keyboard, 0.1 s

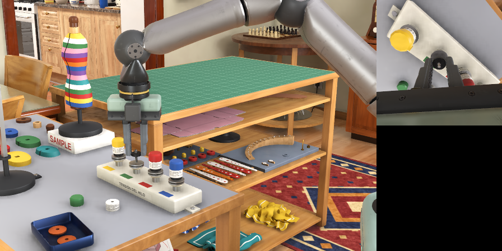R -116 381 1091, 0 100 0, 100 0 -2, 22. Base. Camera 465, 0 29 96, 100 0 0

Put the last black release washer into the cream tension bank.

> f3 x21
